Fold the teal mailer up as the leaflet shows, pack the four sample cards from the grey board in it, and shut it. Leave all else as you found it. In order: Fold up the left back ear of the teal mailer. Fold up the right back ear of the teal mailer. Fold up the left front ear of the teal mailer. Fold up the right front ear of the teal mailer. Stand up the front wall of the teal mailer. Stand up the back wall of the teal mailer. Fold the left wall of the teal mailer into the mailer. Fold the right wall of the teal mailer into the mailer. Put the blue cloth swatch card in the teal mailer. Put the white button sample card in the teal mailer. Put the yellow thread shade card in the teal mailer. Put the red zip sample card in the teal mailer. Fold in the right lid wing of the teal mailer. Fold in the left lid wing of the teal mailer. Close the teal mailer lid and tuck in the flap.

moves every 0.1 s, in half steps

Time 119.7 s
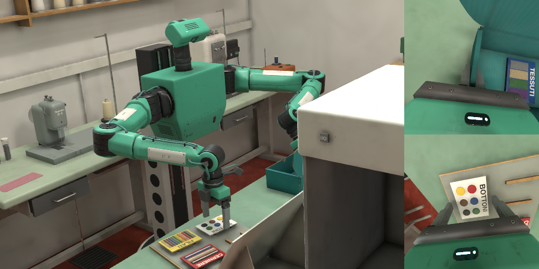C519 R494704632500600501559501419096e409640670 L598707735546579459432501427009e612649840

R500526503
hold
R501500501
R501500501500500500470
hold
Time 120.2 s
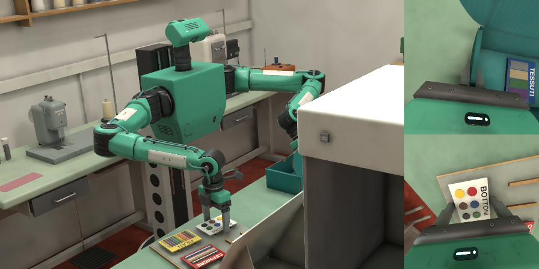C519 R494706632500600501559501419081e409640670 L598707735546579459432501427009e612649840

hold
hold
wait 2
R501466501499514499500
R503434503499530499500
R510428513500536500500
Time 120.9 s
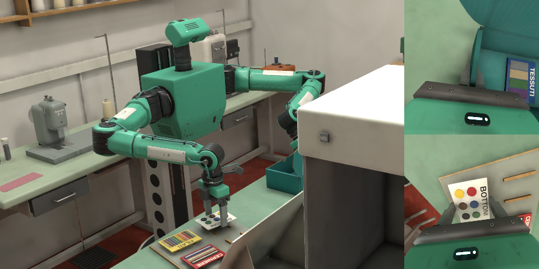C519 R494699633501600500549500413079e408638671 L598707735546579459432501427009e612649840

R519436521501536501500
R531446531500536500500
R541454541500536500500e525476497
R544462549500536500500
R544470552500536500500
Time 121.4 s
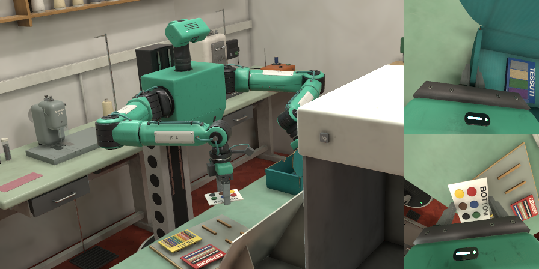C519 R502685642500600500516500401079e413633670 L598707735546579459432501427009e612649840

R544482555500536500500
R544488558500536500500
R544492560500534500500
R543496562501536499500e537490497
R544498563501536499500e538486498
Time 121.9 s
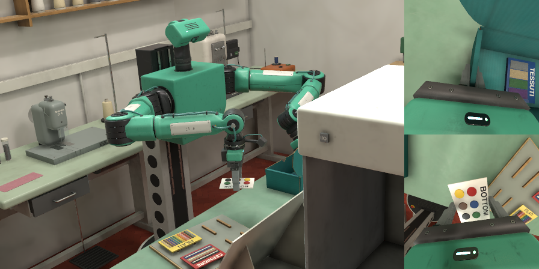C519 R514682658500600500481500402079e422631669 L598707735546579459432501427009e612649840

R546498562500536500500
R550498558500536500500
R554498553501536499500
R557498548501536499500
R558498546501534499500
